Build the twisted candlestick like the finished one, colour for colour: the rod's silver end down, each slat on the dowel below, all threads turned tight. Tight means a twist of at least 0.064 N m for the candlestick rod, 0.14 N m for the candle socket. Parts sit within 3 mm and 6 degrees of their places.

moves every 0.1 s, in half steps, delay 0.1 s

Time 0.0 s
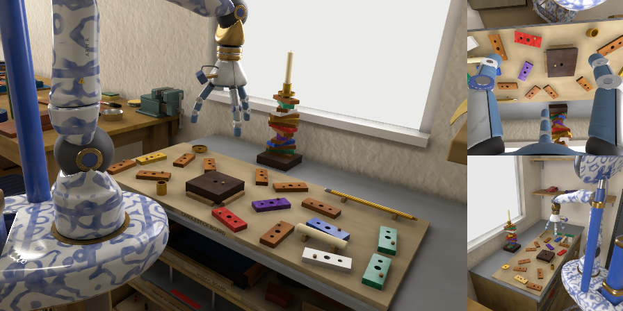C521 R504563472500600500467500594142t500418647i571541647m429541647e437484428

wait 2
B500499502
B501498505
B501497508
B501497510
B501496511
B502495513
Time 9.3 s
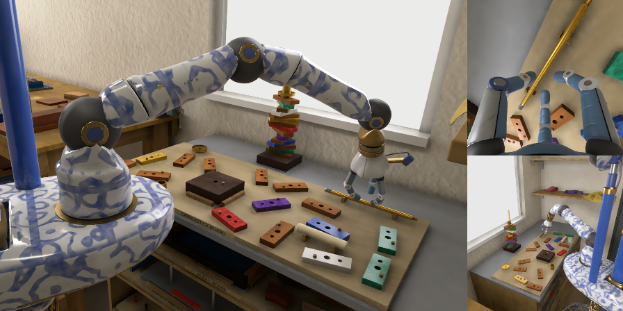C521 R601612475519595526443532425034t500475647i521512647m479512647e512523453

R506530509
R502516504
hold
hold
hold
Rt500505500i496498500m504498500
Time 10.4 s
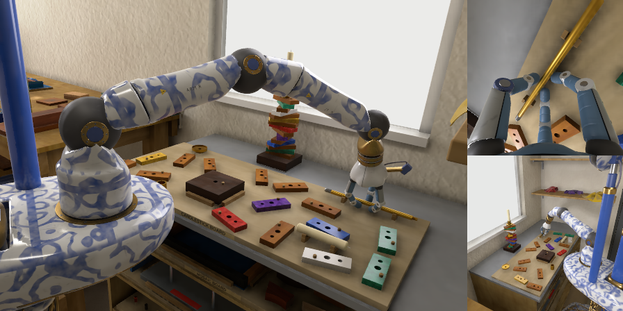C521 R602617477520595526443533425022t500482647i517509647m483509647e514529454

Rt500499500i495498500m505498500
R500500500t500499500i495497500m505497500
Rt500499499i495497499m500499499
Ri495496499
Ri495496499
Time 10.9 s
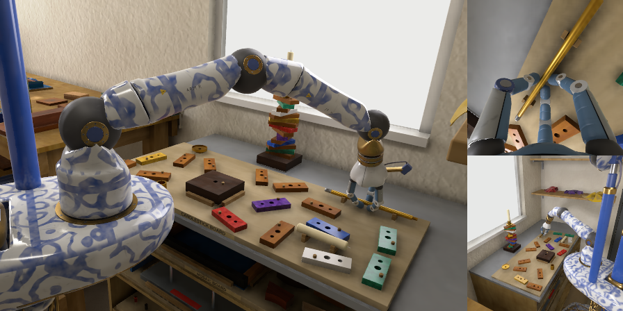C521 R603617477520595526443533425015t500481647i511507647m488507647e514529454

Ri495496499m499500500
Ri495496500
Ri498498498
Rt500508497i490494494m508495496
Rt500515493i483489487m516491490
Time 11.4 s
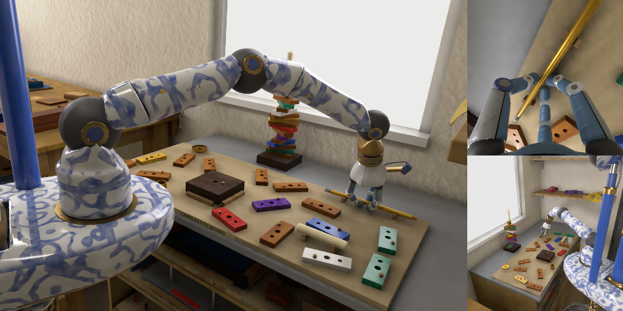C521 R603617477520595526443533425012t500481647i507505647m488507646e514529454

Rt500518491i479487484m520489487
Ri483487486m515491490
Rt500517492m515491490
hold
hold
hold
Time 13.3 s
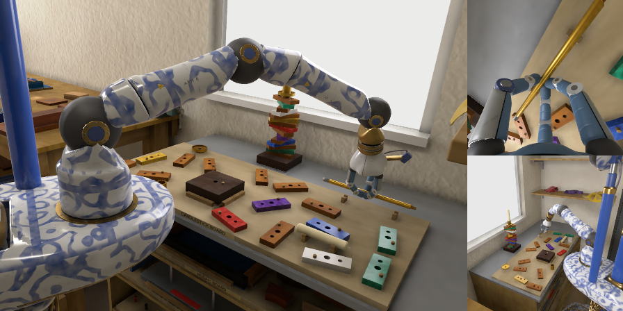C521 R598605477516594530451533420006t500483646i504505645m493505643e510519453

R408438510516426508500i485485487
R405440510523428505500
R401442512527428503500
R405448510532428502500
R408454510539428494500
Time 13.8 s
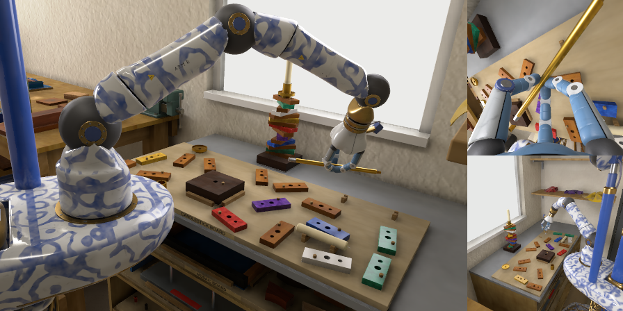C521 R575591480490588546501546411006t500483646i504505645m493505643e506506445

R408460510545434489500
R403464511549438487500
R401468512553440484500
R407474511559444479500e490482467
R412480510562448474500
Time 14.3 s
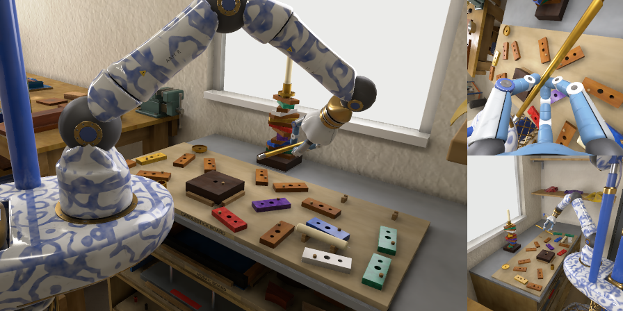C521 R549580484465568564551571452006t500483646i504505645m493505643e501497435

R409486512563454472500
R403490514566460469500i486484488
R410494511568464465500
R418500509571468465500
R418504509570476462500
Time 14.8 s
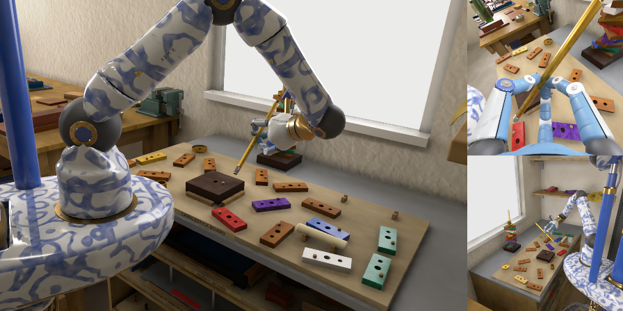C521 R525576487451537579577560519006t500483646i504505645m493505643e500494427

R411506512569484459500
R411506512564490463500
R424506510554492468500
R442504508539494477500
R462502504522496488500
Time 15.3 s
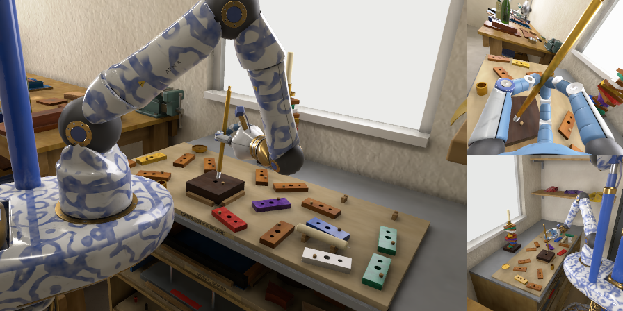C521 R501576490447504585585506553006t500483646i504505645m493505643e506500419

R482500502i482487485
hold
R498500499500500500500
hold
R500498500
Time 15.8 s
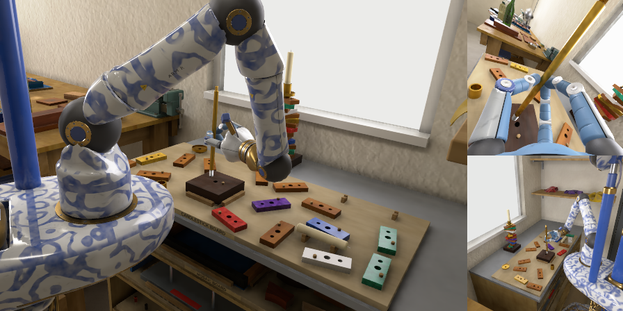C521 R498576490446500584584500554006t500483646i503505645m492505643e507501418

hold
hold
R500500500
Ri484486486
R499500502
hold
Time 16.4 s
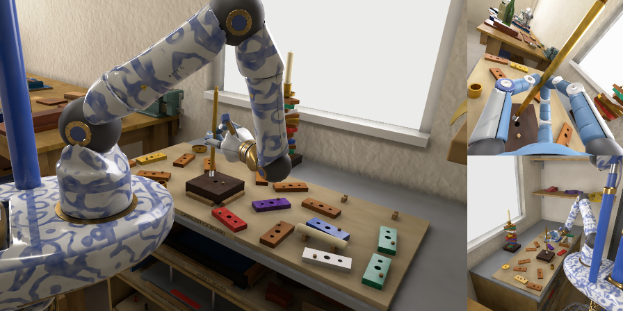C521 R498577491446500584584500554006t500483646i503505645m492505643e507501418

hold
hold
R506504502504500498500
R512508503506500494500
R512514503
R506514502502500497500
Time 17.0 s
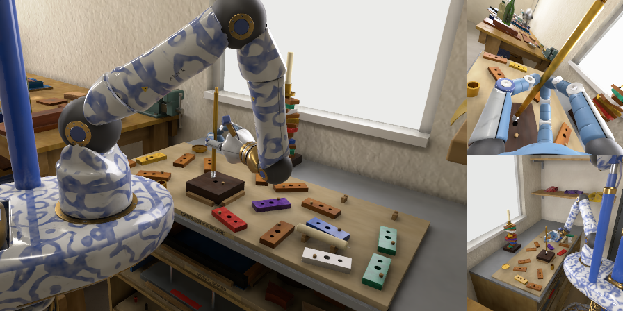C521 R499578491446499584584497554006t500483646i503505645m492505643e508503418

R502510501
hold
hold
hold
hold
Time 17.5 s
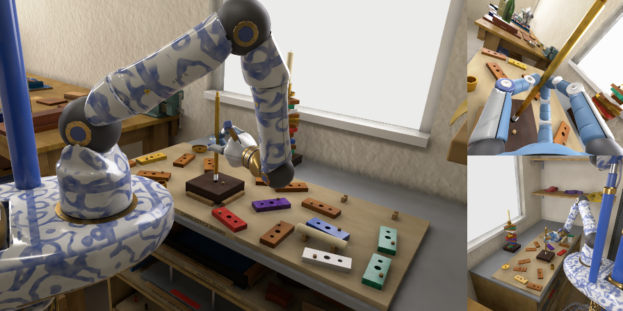C521 R500580492446499584584495554006t500483646i503505645m492505643e510505418

R502502501
R502504501
R501504498
R499504497
R500504500
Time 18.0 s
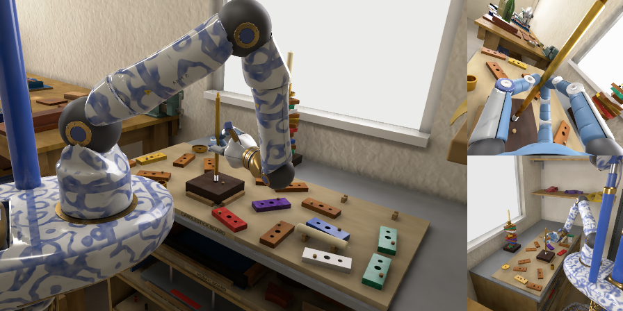C521 R500581492446499584584495554006t500483646i503505645m492505643e510506418

R499506502
R500498500
hold
hold
R500500500
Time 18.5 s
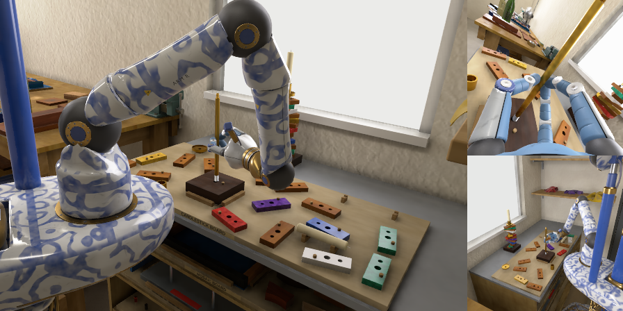C521 R500581491446499584584495554006t500483646i504505645m493505643e510506418

hold
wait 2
R498498499
R498496499
R497494501
R497496501
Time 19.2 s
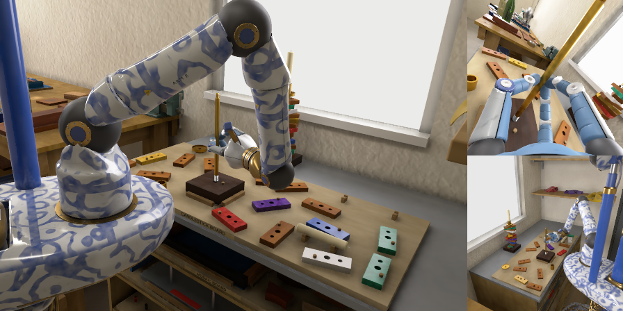C521 R500581491446499584584495554006t500483646i504505645m493505643e510506418

R497500501
R498504499i484486487
R498504499
R500504500
R500506500
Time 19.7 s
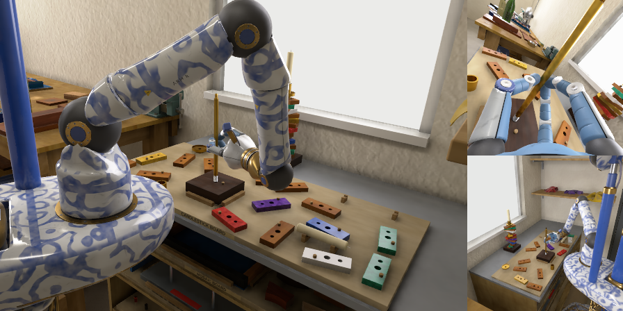C521 R499581491446499584584495554006t500483646i504505645m493505643e510506418

R500508500
R500508500
R500508500
R500508500
R500506500
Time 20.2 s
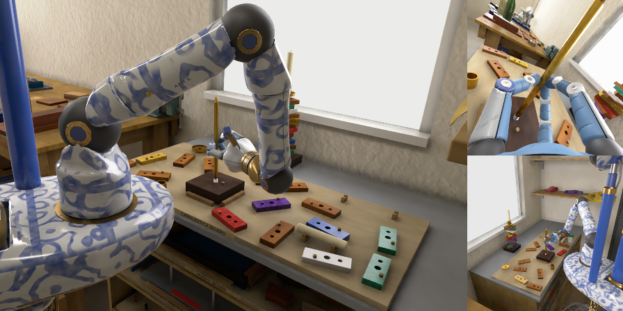C521 R499584492446499584584495554006t500483646i504505645m493505643e511508418

R500504500
R498504499
R498498499
hold
hold
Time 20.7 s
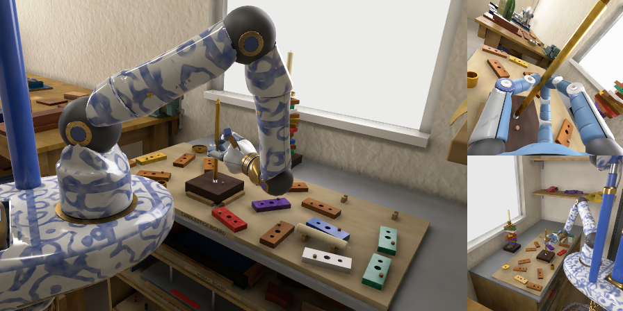C521 R500584491446499584584495554006t500483646i503505645m493505643e512509418

Ri485485487
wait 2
Rt500513494i488489491m511493493
Rt500504498i496496497m504498498
Rt500499500i501500500m499500500
Rt500499500i501500500m499500500
R497500501t500498500i502500500m499500500
Rt500498500i502500500m498500500
Rt500494500i507502500m494503500
Rt500494500i517506500m489505501
Rt500496500i520506500m488506502
Rt500499500m493503502
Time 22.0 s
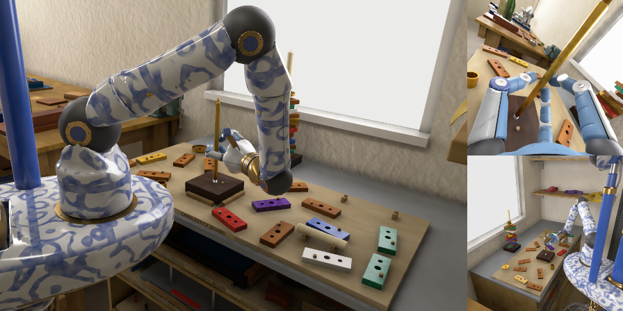C521 R499584491446499584584495554029t500475646i518511646m482511645e512509418

Rt500501500i505501501
Ri499500501
Ri497499501
hold
R501498498
